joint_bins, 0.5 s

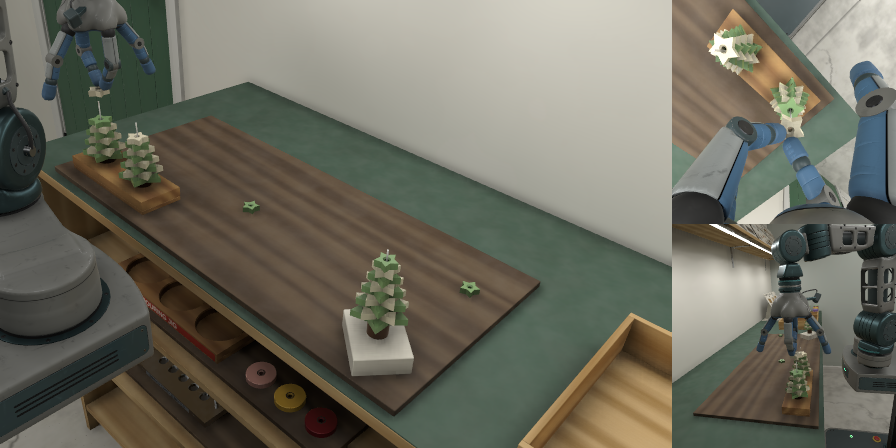R joints -80 47 -2 104 2 79 -59, 357 328 196, 0 -1 -100, 1 100 -1, 3, tips 0 -10 157, 97 0 156, 0 12 158, -97 0 156. Torso joints 564. Base. Camera -202 -710 639, 64 54 -54, 67 -74 6

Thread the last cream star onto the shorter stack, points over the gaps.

127 129 127 131 124 125 130 0 128 128 128 128 128 128 128 128 128 128 128 128 128 128 128 128
